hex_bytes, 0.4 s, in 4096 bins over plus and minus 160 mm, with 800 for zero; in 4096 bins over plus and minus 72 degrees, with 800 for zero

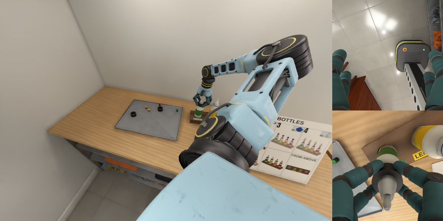R 232 476 557, 0 100 1, 81 0 -59, 12, tips 21 -13 128, 19 15 129, -19 18 129, -19 -19 130. L -527 361 -125, 0 100 0, 58 0 81, 112, tips 19 66 131, 19 -66 131, -19 -66 131, -19 66 131. Base. Head -54 44. Camera 625, 0 70 72, 100 0 0

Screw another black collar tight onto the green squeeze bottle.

81B7F276F800800800FFF8066B58C58009A895F80099D94680066095680B8197FD800800800000800800800800800800800800800800800800800800800800800
